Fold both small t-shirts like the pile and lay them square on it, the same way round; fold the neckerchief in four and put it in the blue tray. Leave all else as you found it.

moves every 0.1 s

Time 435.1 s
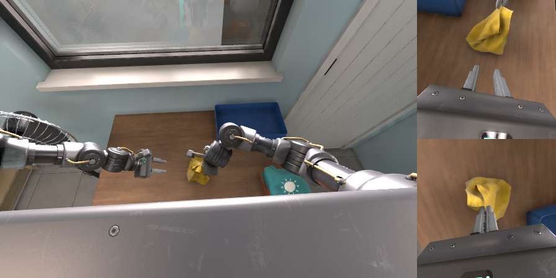C561 R497680317475595516493482598003e575622301 L452683315565575514506514401032e368585288

R501460516502499501500e500464542 L496492510501501493500
R501459516502499501500e500458542 L496492510501501493500
R501459515502499501500e501454541 L497491509500501493500
R502460514501500502500e502452537 L496492509500501493500
R502459513501500502500e502450534 L496492510501501493500
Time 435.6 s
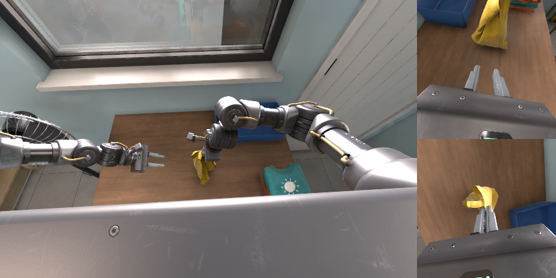C561 R497659324472594519493478597003e575601321 L450679320574566514506514401029e366583286

R501459513502499502500e501448530 L496492510501501493500
R500458513502499502500e501446527 L496491510501500493500
R501458513502499502500e502444524 L496491509500500492500
R501458513502499502500e503443520 L496492509500501492500
R501459513502499502500e503442516 L496491510501501493500
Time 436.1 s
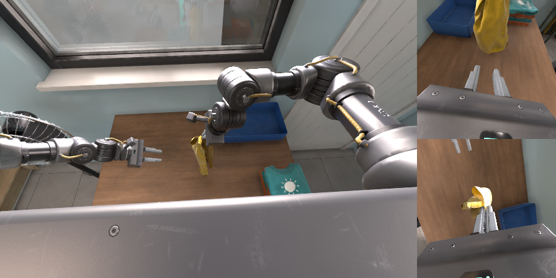C561 R498638331468592523493474596003e576574334 L448674325582556513507514401029e365584285

R501458513502500502500e503442512 L496491511501501493500
R502459512502500502500e504441508 L496492510500501493500
R501460511502499502500e505442504 L497492509500501493500
R501462511502499502500e506450501 L497492508501501493500
R501466510 L497493507501501494500
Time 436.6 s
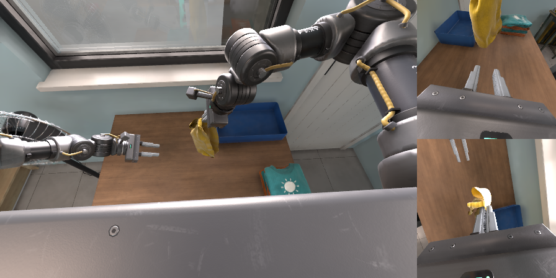C561 R498618337465590526493470595003e578545338 L446670330588545512507514401029e366585285

R501473507501500501500 L497495506501501495500
R500482505501500501500 L498496505500500497500
R500489503 L499497503500500498500
R500495502
hold
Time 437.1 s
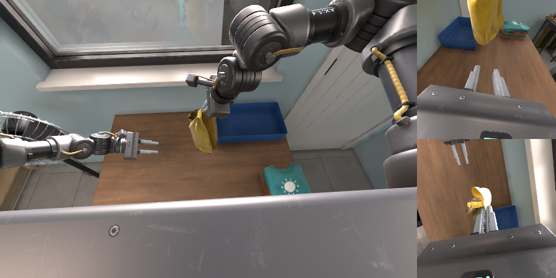C561 R498611339464590527494469595003e580538337 L445669331590541512507514401029e366586285

R500500500
hold
hold
hold
L500500500
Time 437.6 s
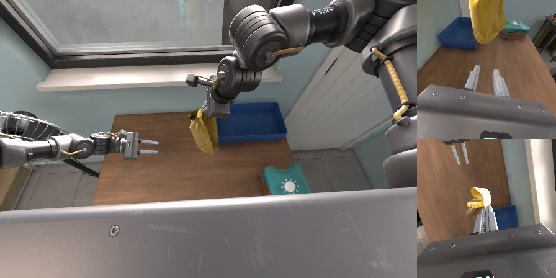C561 R498611339464590527494469595003e580539337 L445669331590541512507514401029e366586285

hold
hold
hold
hold
hold
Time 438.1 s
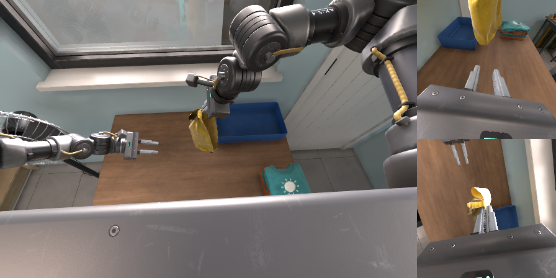C561 R498611339464590527494469595003e580539337 L445669331590541512507514401029e366586285

hold
hold
hold
hold
hold
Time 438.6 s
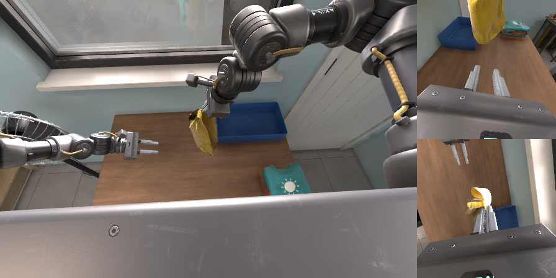C561 R498611339464590527494469595003e580539337 L445669331590541512507514401029e366586285

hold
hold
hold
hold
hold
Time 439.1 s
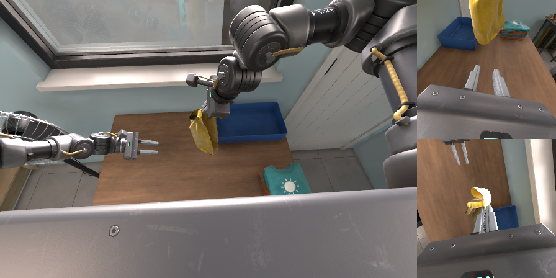C561 R498611339464590527494469595003e580539337 L445669331590541512507514401029e366586285

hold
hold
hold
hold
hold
R500501498500501501500
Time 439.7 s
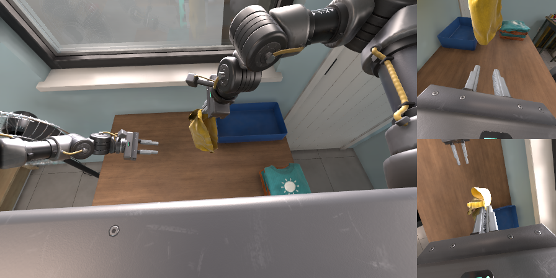C561 R498611339464589527494469595003e580539337 L445669331590541512507514401029e366586285

R501503496499502501500
R501505492497504501500
R501508488495507502500
R501511483493510503500
R501513479491512503500
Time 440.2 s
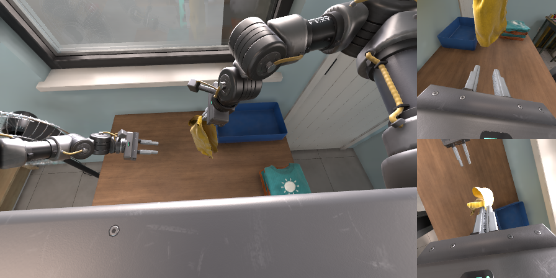C561 R499615333464590524506477597003e580541337 L445669331590541512507514401029e366586285

R501514477490512503500
R501514476490512503500
R502514475490513503500
R502514475490513503500
R502514475490513503500
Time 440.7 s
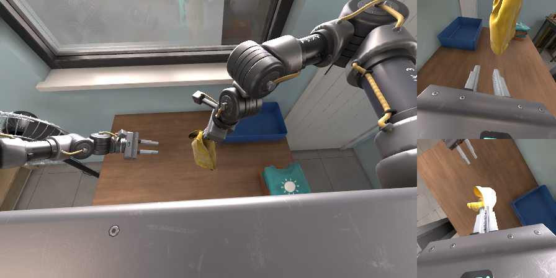C561 R499622321464592516529495596003e577548338 L445669331590541512507514401029e366586285

R502514474490513503500
R502513474491513503500
R502513473491513503500e495513501
R502513472490513504500e496513499
R502513472490513503500e494514499
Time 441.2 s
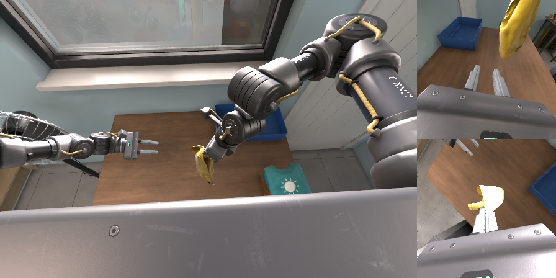C561 R500629309462592510548510587003e575554338 L445669332590541512507514401029e366586285

R501513471490513503500e493518499
R501513471490513503500e492518498
R502513470491512504500e491513498
R501511470491511504500e483487501
R500509473492510503500e465450504
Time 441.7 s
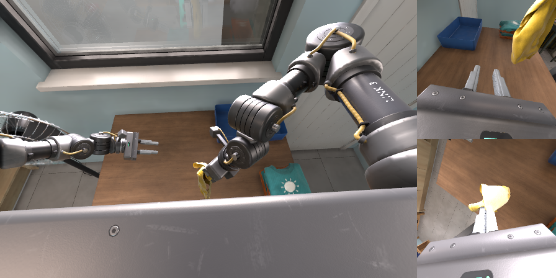C561 R501636292457590503565529570003e569559337 L445669331590541512507514401029e366586285

R501508479493508502500e456435502
R502505487495506501500e463450498
R502503492496504501500e478473497
R502501496498502501500
hold
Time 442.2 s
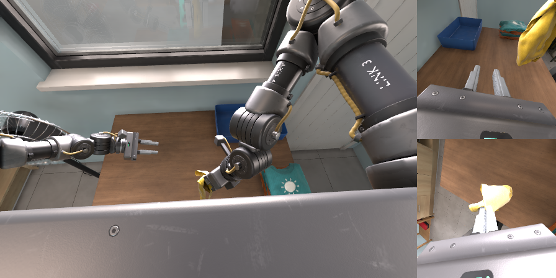C561 R502638287456590501570534562003e554539337 L445669332590541512507514401029e367586285

hold
hold
hold
hold
hold
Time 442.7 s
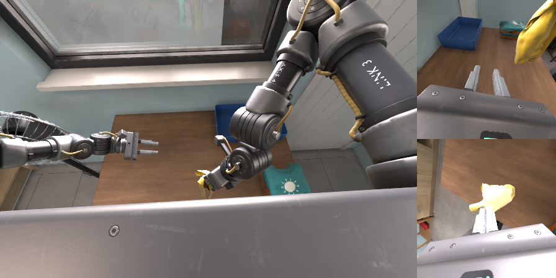C561 R502638287456590501570534563003e554539337 L445669332590541512507514401029e367586285

hold
hold
hold
hold
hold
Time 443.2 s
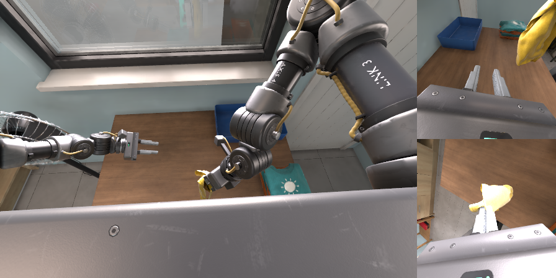C561 R502638287456590501570534563003e554539337 L445669332590541512507514401029e366586285

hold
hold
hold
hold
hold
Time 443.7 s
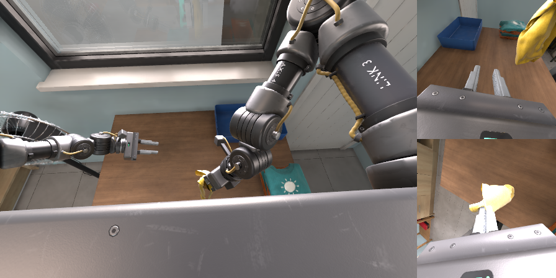C561 R502638287456590501570534563003e554539337 L445669331590541512507514401029e366586285

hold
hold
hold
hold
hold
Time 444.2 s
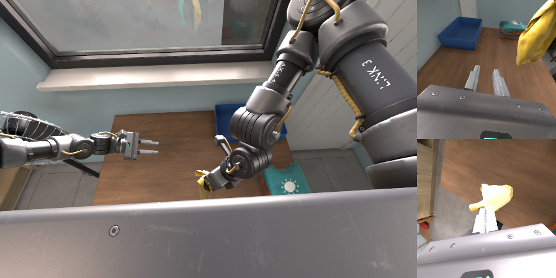C561 R502638287456590501570534563003e554539337 L445669331590541512507514401029e366586285

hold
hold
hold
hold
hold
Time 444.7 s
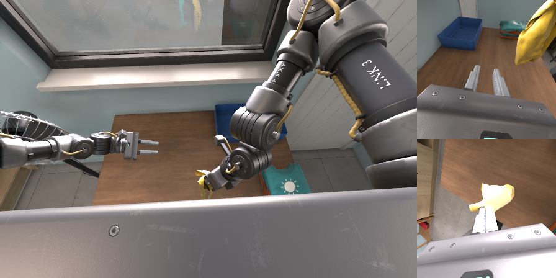C561 R502638287456590501570534563003e554539337 L445669331590541512507514401029e366586285

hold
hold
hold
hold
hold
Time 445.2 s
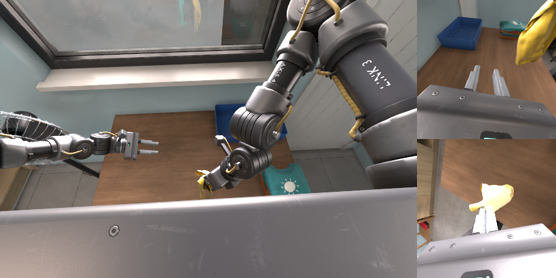C561 R502638287456590501570534563003e554539337 L445669331590541512507514401029e366586285

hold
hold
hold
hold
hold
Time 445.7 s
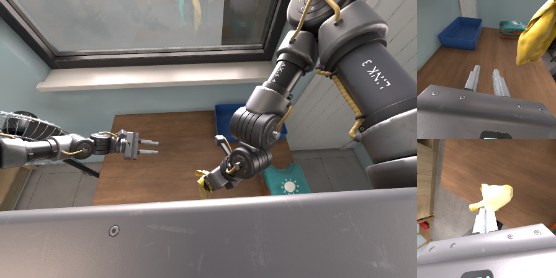C561 R502638287456590501570534563003e554539337 L445669331590541512507514401029e366586285

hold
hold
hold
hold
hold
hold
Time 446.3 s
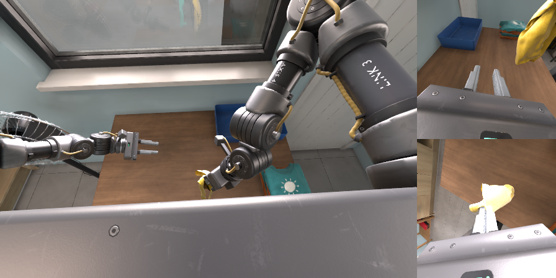C561 R502638287456590501570534563003e554539337 L445669331590541512507514401029e366586285

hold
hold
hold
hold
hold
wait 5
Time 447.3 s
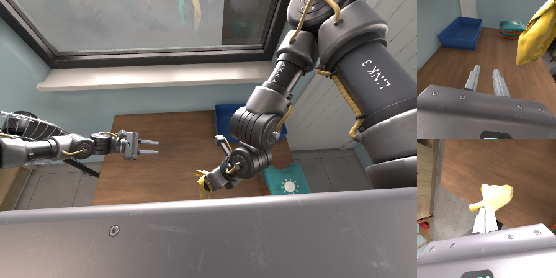C561 R502638287456590501570534563003e554539337 L445669331590541512507514401029e366586285

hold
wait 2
R501499502 L499501498
R503498505 L498502496500500502500
R506497510500499500500 L497504493499499504500
R509496514500498500500 L496506490499499505500
